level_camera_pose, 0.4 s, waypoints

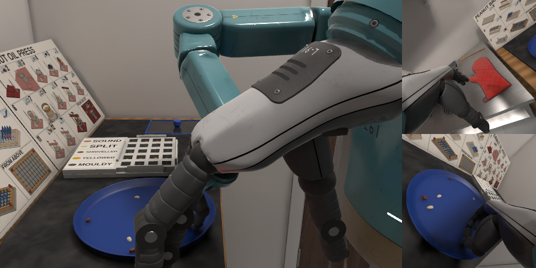R -28 380 554, -3 100 4, -63 -5 77, 0, tips 18 37 105, 19 53 107, 6 43 71. L 32 155 189, 0 100 0, 98 0 21, 96, tips 15 12 123, 21 -106 124, 4 -106 125. Base. Camera 391, 0 35 94, 100 0 0
R493595388497600504437495577000t500500500i500500500m500500500 L508539297500600500598500521096t500500500i500500500m500500500 B500500500

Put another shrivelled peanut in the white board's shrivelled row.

R494592389t501503499i500497499m500500495
